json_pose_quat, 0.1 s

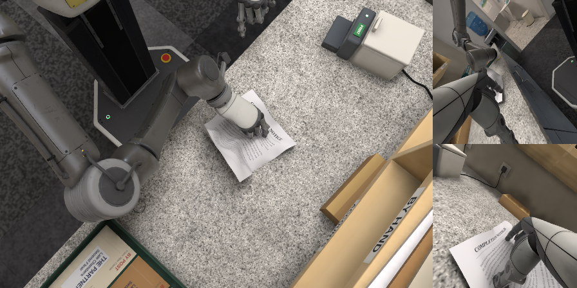R 509 26 24, 16 3 -99, 98 12 17, 54, tips 11 2 134, 16 99 136, 7 47 80, -11 44 71. L 348 234 126, 26 -1 -96, -6 100 -2, 73, tips 9 10 133, 17 -112 134, 6 -47 80, -11 -43 72. Camera 623 -233 953, -15 17 -97, 75 66 -1
{"right": {"position": [0.509, 0.026, 0.024], "rotation": [0.051, 0.661, 0.745, 0.066], "gripper": 0.054, "thumb": [0.011, 0.002, 0.134], "index": [0.016, 0.099, 0.136], "middle": [0.007, 0.047, 0.080], "ring": [-0.011, 0.044, 0.071]}, "left": {"position": [0.348, 0.234, 0.126], "rotation": [0.133, -0.030, 0.991, -0.008], "gripper": 0.073, "thumb": [0.009, 0.010, 0.133], "index": [0.017, -0.112, 0.134], "middle": [0.006, -0.047, 0.080], "ring": [-0.011, -0.043, 0.072]}}

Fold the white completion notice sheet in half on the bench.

{"right": {"position": [0.511, 0.023, 0.023], "rotation": [0.048, 0.681, 0.728, 0.060], "gripper": 0.061, "thumb": [0.010, -0.003, 0.134], "index": [0.016, 0.104, 0.136], "middle": [0.007, 0.047, 0.081], "ring": [-0.011, 0.044, 0.072]}, "left": {"position": [0.348, 0.233, 0.126], "thumb": [0.009, 0.011, 0.133]}}
